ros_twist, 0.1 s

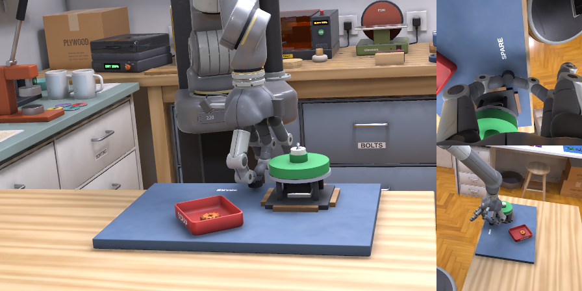R 531 24 43, 0 0 -100, -83 55 0, 18, tips 0 -24 159, 30 108 171, 0 17 160, -30 112 167. Camera 1838 -117 445, -97 6 -25, 8 99 -8

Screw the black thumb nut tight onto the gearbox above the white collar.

twist: {linear: {x: 0.023, y: 0.024, z: 0.174}, angular: {x: 0.00, y: -0.02, z: 0.18}}
gripper: {position: 0.003}
thumb: {thumb_x: 0.000, thumb_y: 0.000, thumb_z: 0.000}
index: {index_x: 0.000, index_y: 0.000, index_z: 0.000}
middle: {middle_x: 0.000, middle_y: 0.000, middle_z: 0.000}
ring: {ring_x: 0.000, ring_y: -0.027, ring_z: 0.019}
